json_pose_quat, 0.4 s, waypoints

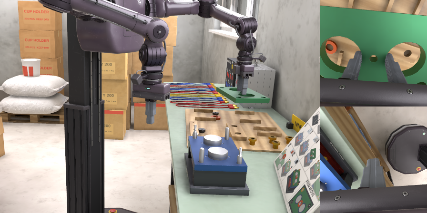R 369 -294 169, 0 -1 -100, -100 -1 0, 0. L 542 271 182, 0 0 -100, 57 -82 0, 40. Base. Camera 825 -1237 491, -40 88 -26, 91 42 3
{"right": {"position": [0.369, -0.294, 0.169], "rotation": [0.001, 0.709, -0.705, 0.003], "gripper": 0.000}, "left": {"position": [0.542, 0.271, 0.182], "rotation": [0.002, 0.955, 0.298, 0.000], "gripper": 0.040}, "base": [0.000, 0.000, 0.000]}

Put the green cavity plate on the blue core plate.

{"right": {"position": [0.371, -0.303, 0.166], "rotation": [-0.002, 0.709, -0.705, 0.000]}, "left": {"position": [0.545, 0.261, 0.188], "rotation": [-0.001, 0.956, 0.295, -0.001], "gripper": 0.030}, "base": [0.025, -0.055, -0.175]}
